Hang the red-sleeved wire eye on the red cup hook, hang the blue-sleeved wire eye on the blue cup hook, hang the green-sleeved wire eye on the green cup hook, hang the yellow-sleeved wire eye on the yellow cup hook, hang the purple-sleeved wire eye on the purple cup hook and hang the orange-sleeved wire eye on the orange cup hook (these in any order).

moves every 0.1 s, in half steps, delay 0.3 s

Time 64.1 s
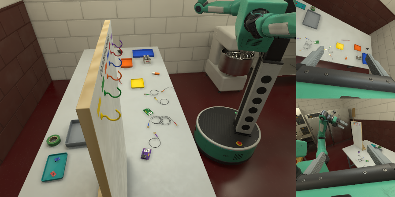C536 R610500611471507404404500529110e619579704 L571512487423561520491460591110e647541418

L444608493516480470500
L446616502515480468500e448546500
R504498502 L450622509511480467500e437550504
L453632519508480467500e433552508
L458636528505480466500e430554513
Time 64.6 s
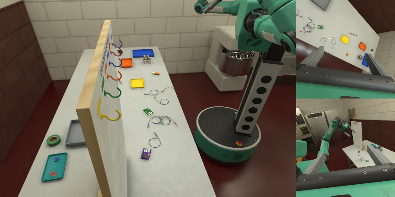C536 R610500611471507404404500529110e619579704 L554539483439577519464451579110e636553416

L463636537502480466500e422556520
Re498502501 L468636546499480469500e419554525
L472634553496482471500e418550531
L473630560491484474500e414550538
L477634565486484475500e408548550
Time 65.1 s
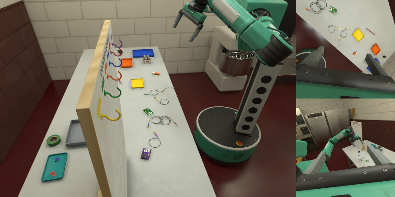C536 R610500611471507404404500529110e619579704 L542572489461591515438462568110e619566420

L481628567483486480500e414544553
L489622567480488486500e419536557
L495614568477490488500e419528562
L501606565474492494500e421522568
L505600561472494498500e427522571
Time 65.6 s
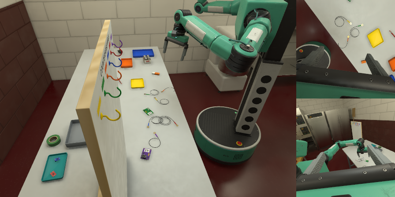C536 R610500611471507404404500529110e619579704 L535613507484599499420488559110e597579431

L509590553470496502500e432520574
L511582546468500506500e436514576
L508572540469502511500e442504574
L508562533472502514500e448500574
L505554527473504515500e454498572
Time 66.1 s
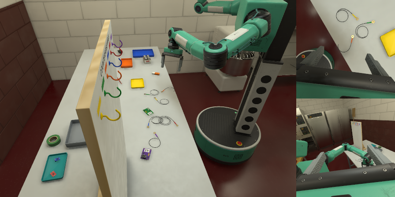C536 R610500611471507404404500529110e619579704 L535642523489595472416506554110e577585450

L504546523475506517500e460500569
L502538517476506518500e464496565
L498530513480506520500e470494560
L498522510482506519500e475494553
L497518508484508519500e478492551
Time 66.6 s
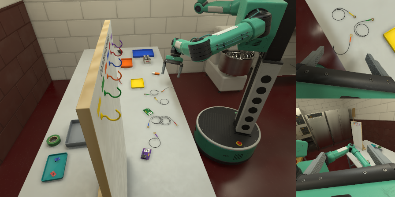C536 R610500611471507404404500529110e619578704 L536658531475582449417508555110e564585469

L494514505486508517500e481490545
L494508502487506516500e484490540
L497506503491506513500e489496533
L497504503492506509500
L496500501495504507500e494498518
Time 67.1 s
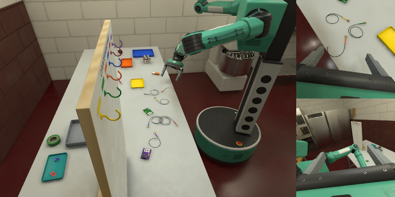C536 R610500611471507404404500529110e619578704 L535664533458568440419503559110e558583484

L500500500
hold
hold
hold
L502498499498500501500
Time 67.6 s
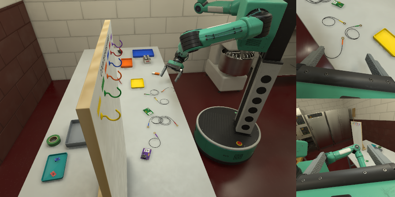C536 R610500611471507404404500529110e619579704 L534665534451562438422500562110e556582489

L499502496498500501460
L495508488500498500460
L489516475498496501460
L483524462498496501460
L479532455498496501460
L478534453498494504474e507512486
L480530459e505508490
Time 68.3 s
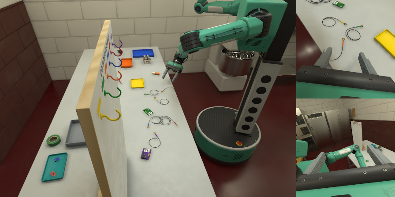C536 R610500611471507404404500529110e619578704 L532667531452561437421500561062e557583488

L487522469498498501500
L491518481
L495514488
L498512491
L498508494
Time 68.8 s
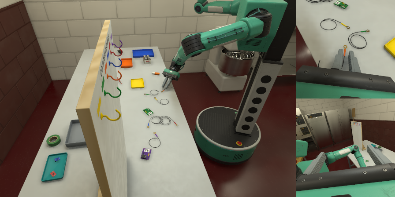C536 R610500611471507404404500529110e619578704 L526675520453559434418500558016e558586484

L500504497
L500506497
hold
L500506497502500499484
hold
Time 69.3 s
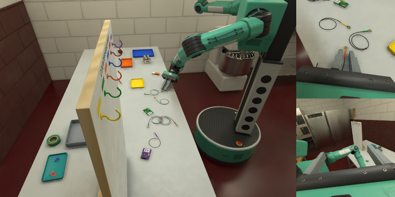C536 R610500611471507404404500529110e619578704 L525678518453558434418500558016e559587483

hold
hold
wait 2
L500492497
L500472497
L499440496500504500500
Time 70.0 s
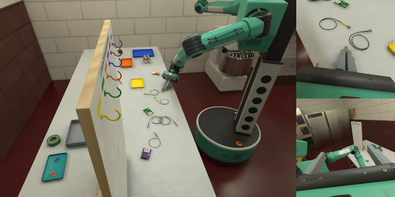C536 R610500611471507404404500529110e619579704 L525678518453558433418500557003e559587484

L499414496500508500500e504446470
L496396493502510499500e509432461
L492392488502512499500e516430452
Re500506500 L485392479503516497500e527432442
L481398469503518497500e537438433
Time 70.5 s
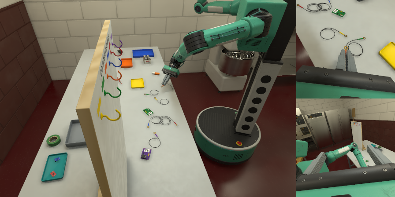C536 R610500611471507404404500529110e619578704 L524664517451559436421500561003e559580478

L477404459502520496500e548446427
L474406451502520496500e557448422
L473412444502518499500
L472414440502518499500
L472418437502516499500
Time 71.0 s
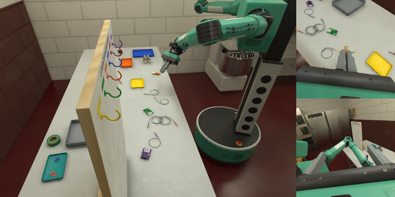C536 R610500611471507404404500529110e619579704 L519636510443563447432501573003e568562460

L471420435502516499500
L472428437500514500500
L477436443500512500500
L483452459500510500500
L491468474
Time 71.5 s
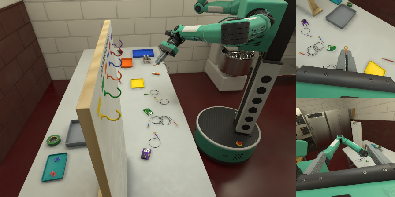C536 R610500611471507404404500529110e619579705 L510614493437565458445500583003e587556439

L498486489
L502494499
hold
hold
hold
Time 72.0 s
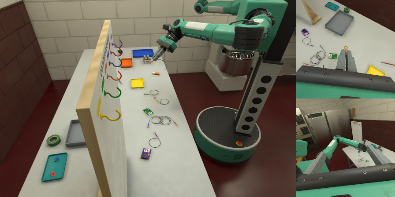C536 R610500611471507404404500529110e619579704 L507605484435565461449500586003e597557431

hold
hold
L505496503
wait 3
R504496502 L503494500e498490501
R504486502e497492497 L503484500e498480501
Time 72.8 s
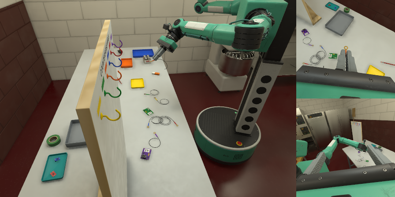C536 R610500611471507404404500529110e619579704 L507605485435565461449500586003e597557431

R504472502e497478497 L501470502e497470503
R504458502e499464498 L503458503e498462501
R504454502e499460498 L504452502e498462501
R504454502e499460498 L504452502e498460501
R504464502e499470498 L503464500e497464500
R504464502e500468500 L501462502e496460501
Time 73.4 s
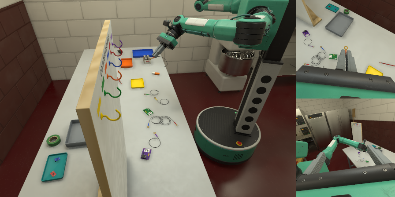C536 R610494611471507404404500529110e619573704 L507600485434565461449500586003e597552431

R503460500e500464500 L501458502e497458500
R504458502e500462500 L501454502e497458500
R504458502e499464498 L503456500e497456500
R504456502e499462498 L504454502e497452500
R504456502e500460500 L504454502e497454503
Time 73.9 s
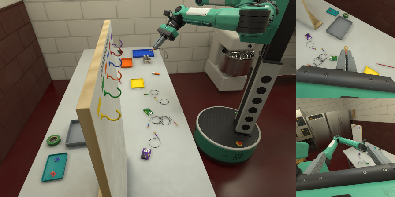C536 R610483611471507404404500529110e619562704 L507588485434565461449500586003e597541431

R504462502e500466500 L503460500e497460503
R504472502e502476499 L501470502e496464501
R504484502e503490500 L503484503e494474502
Le497488503
R503500503
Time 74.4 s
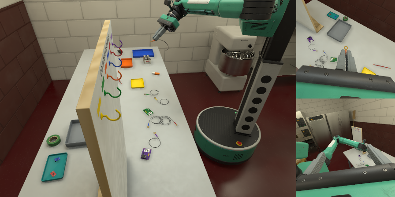C536 R610472611471507404404500529110e619551704 L507577484434565461449500586003e597530431

hold
L503496500
hold
B500504501
B501513503
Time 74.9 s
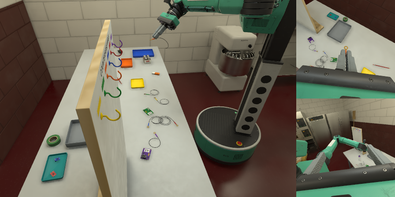C536 R610470611471507404404500529110e619549704 L507576485435565461449500586003e597527432

B502525506
B502535509
L498506486503502500500 B502544512
L501502492 B503552514
B503559515
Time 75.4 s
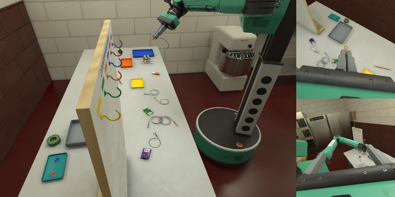C536 R608470607472506404404500528110e616549698 L506575479435564460448501586003e596527425

B503561516
B503563517
B503562516
B503561516
B503557515
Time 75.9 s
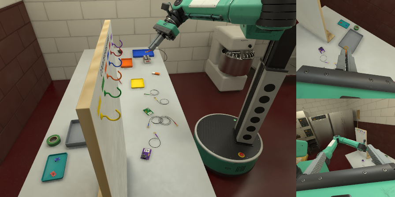C536 R596470574477507403403500523110e599549667 L501576441437565458445500583003e595527393

B502550513
B502543511
B502533509
B501521506
B501510503
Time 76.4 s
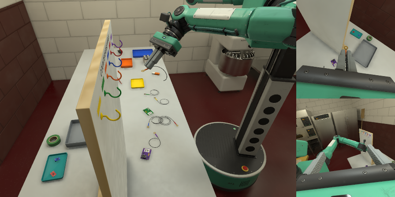C536 R585470537483507402401500517110e584549632 L498576400439565455440500580003e595527359

R505498511
hold
L503498501
hold
hold
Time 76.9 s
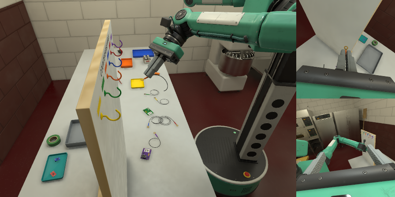C536 R583470527485507401401500515110e579550621 L498575388440565453439500579003e595527347

hold
hold
hold
E496501
E476505
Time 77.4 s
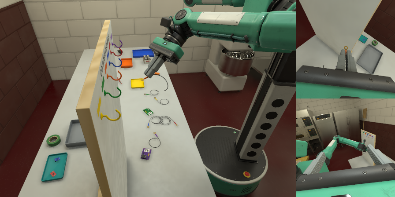C536 R583470526485507401401500515110e579549621 L498576387440565453438500579003e595527347

E445511
E413517
E394521
E394521
E415517
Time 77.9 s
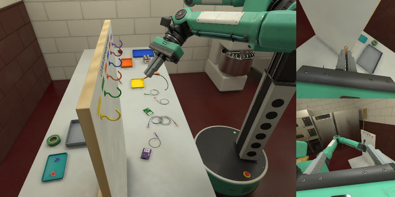C536 R583470527485507401401500515110e579549621 L498576388440565453439500579003e595527347

hold
hold
hold
hold
hold
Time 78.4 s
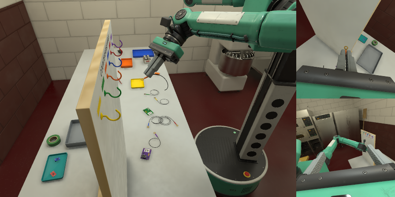C536 R583470527485507401401500515110e579549621 L498576388440565453439500579003e595527347

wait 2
L503490493500502500500
L501480481500506500500
L502464464501510498500
L500450448501514498500
L498440436501516498500
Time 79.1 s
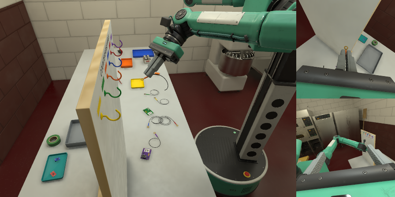C536 R582470527485507401401500515110e579549621 L498575387440565454439500579003e596527347

L494434430501518498500
L491434429501520498500
L489436426501520498500
L492436425502520496500
L496436425502520496500
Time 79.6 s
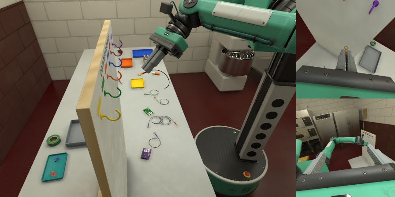C536 R583470527485507401401500515110e579549621 L497562372435567463450500587003e609533341

L509436426500520496500
L522438427500522494500
L529438425501522492500
L525442428501522492500
L495454444500518494500
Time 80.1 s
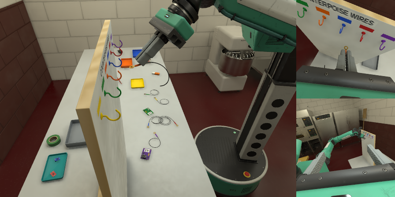C536 R582470527485507401401500515110e579549621 L495546351432570476467500595003e617536339

L466466458500516494500
L459482479498510495500
L470492494e470470509
L487496501e485482505
Le495490502
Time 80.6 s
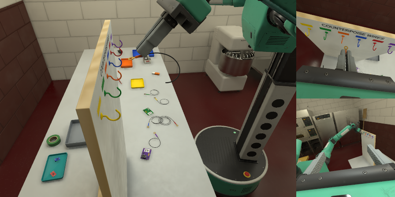C536 R583470527485507401401500515110e579549621 L495533333434574491486500599003e614533340

hold
hold
hold
L501504498
L503510493
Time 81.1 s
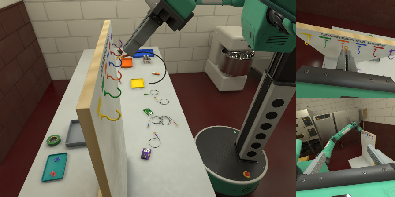C536 R583470527485507401401500515110e579549621 L491532332434575491487501599003e611530341

L505514489
L505512489500502500500
L502510494
L500506500
L500504504
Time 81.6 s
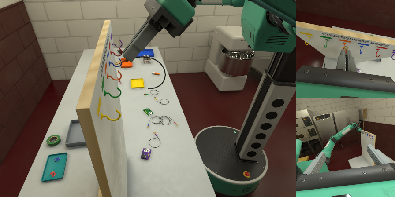C536 R582470527485507401401500515110e579549621 L490535331434575491487501599003e611530341

L503504503
L506504502
L507504503
L510506502500500506500
L510508502499500513500
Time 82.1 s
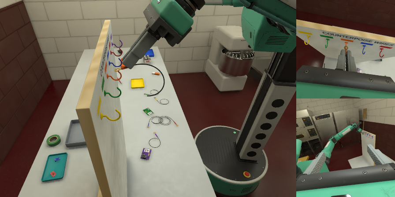C536 R582470527485507401401500515110e579549621 L490537330434575491488501599003e612531341

L508512501499500523500
L507514503498500532500
L505512504495500537500
L503512503495500537500
L499510502496502535500
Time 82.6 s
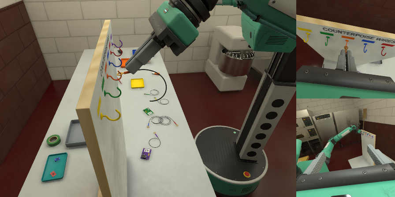C536 R582470527485507401401500515110e579549621 L491540330428568491488501599003e617536339

L498510504498502532500
L500504504498500521500e517522501
hold
hold
hold
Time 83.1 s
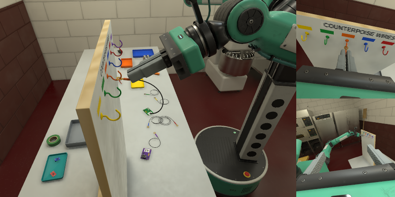C536 R583470527485507401401500515110e579549621 L491544330410542489488500599003e630547338

hold
hold
hold
hold
hold
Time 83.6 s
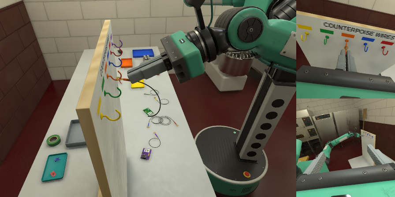C536 R582470527485507401401500515110e579549621 L491544330408539489488500599003e630549338

L504496502500500500513
hold
hold
hold
hold
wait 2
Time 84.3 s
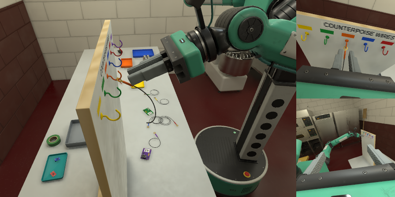C536 R583470527485507401401500515110e579549621 L491544330409539489488500599016e630549338

hold
hold
hold
hold
hold
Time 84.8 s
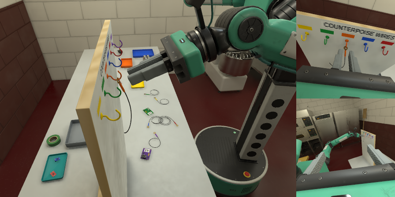C536 R583470527485507401401500515110e579549621 L491544330409539489488500599016e630549338

hold
hold
hold
hold
hold
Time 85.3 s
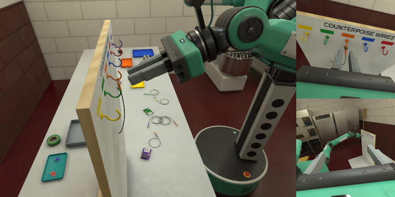C536 R583470527485507401401500515110e579549621 L491544330409539489488500599016e630549338

hold
L515500506501504498500
L528506516502510496500
L538520539502520494500
L537536567503528493500
